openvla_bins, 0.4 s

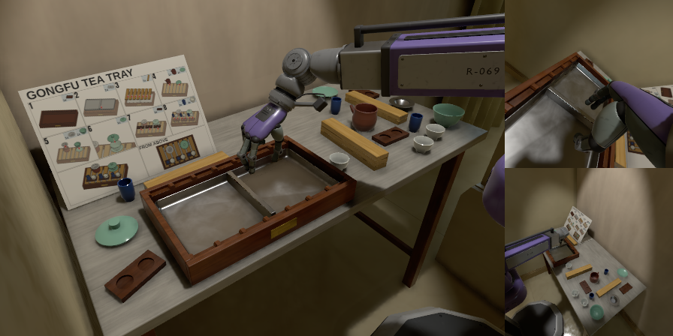R 24 -14 827, 0 82 57, -82 32 -47, 57, tips 15 12 122, 24 84 123, 6 84 123, -9 31 78, -18 33 69. Base. Camera 575, -3 -82 -58

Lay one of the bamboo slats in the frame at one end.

184 102 164 129 134 130 157 128 128 128 128 128 128 128 128 128 128 128 128 128 128 128 128 128 128
